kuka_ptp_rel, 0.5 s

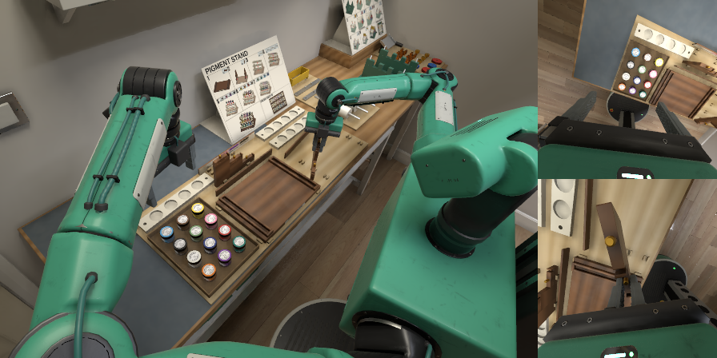R joints 121 82 -114 131 -83 93 -60, 399 -382 143, 0 0 -100, -95 -32 0, 12. L joints 121 29 -96 92 117 -99 63, 562 111 341, 0 0 -100, 0 -100 0, 110. Torso joints 543. Camera 217 407 832, 27 -62 -74, -87 -48 8

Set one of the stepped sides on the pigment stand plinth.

R: PTP_REL {A1 -2.06, A2 -17.20, A3 -0.35, A4 -0.99, A5 2.65, A6 -8.46, A7 -5.22}
R: GRIP(0.0)
L: PTP_REL {A1 0.09, A2 -0.05, A3 0.05, A4 -0.03, A5 0.07, A6 -0.08, A7 0.05}
SET_torso({t1 -0.8})
